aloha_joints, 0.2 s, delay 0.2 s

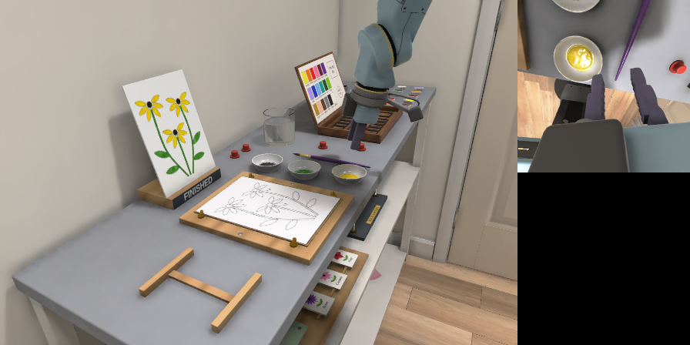R joints -8 33 -17 125 37 17 -77, 508 -37 70, 20 0 -98, 46 -88 10, 30. Torso joints 505. Camera 304 664 355, 48 -76 -44, -86 -51 -5
[-0.144, 0.578, -0.292, 2.177, 0.641, 0.304, -1.338, 0.42, 0.505]

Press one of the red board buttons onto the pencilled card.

[-0.106, 0.733, -0.535, 1.946, 0.470, 0.710, -1.136, 0.42, 0.505]
